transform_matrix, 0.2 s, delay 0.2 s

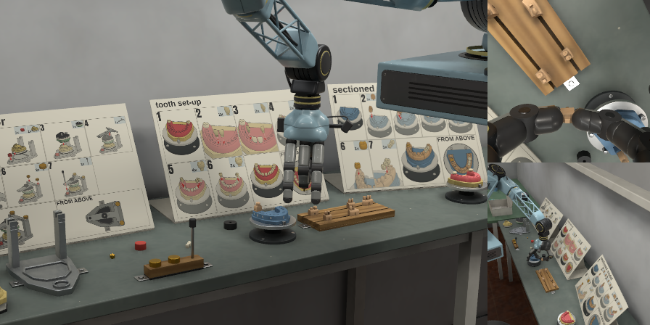R 506 17 98, -2 3 -100, -59 81 4, 8, tips 0 -18 158, 30 95 176, 0 13 160, -30 95 176. Camera -631 1381 600, 68 -69 -25, -71 -70 1
matrix: -0.807 -0.590 -0.023 0.506 -0.591 0.806 0.028 0.017 0.002 0.036 -0.999 0.098; gripper: 0.008; thumb: 0.000 -0.018 0.158; index: 0.030 0.095 0.176; middle: 0.000 0.013 0.160; ring: -0.030 0.095 0.176

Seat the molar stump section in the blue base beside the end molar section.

matrix: -0.938 -0.345 -0.021 0.512 -0.345 0.938 0.041 0.078 0.006 0.046 -0.999 0.107; gripper: 0.000; thumb: 0.000 -0.013 0.155; middle: 0.000 0.007 0.156
